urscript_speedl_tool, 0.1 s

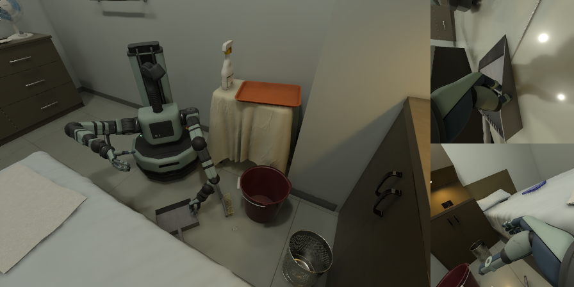R -417 631 672, 98 17 6, 7 -7 -100, 81, tips 13 -10 103, 18 89 104, 3 90 105, -11 90 102. L -181 1160 715, 0 86 -52, 94 -17 -29, 0, tips 18 -37 103, 17 -47 106, 2 -39 103, -10 -36 99. Camera 1191, -3 64 77, 100 5 0

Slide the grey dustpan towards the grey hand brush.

speedl(in_tool([0.000, 0.000, 0.000, 0.00, 0.00, 0.00]), a=5) # right
rq_move(0) # right
set_thumb([0.000, 0.000, 0.000]) # right
set_index([0.000, 0.000, 0.000]) # right
set_middle([0.000, 0.000, 0.000]) # right
set_ring([0.000, 0.000, 0.000]) # right
speedl(in_tool([0.006, -0.018, -0.002, 0.06, -0.02, 0.11]), a=5) # left
rq_move(255) # left
set_thumb([0.000, 0.000, 0.000]) # left
set_index([0.000, 0.000, 0.000]) # left
set_middle([0.000, 0.000, 0.000]) # left
set_ring([0.000, 0.000, 0.000]) # left
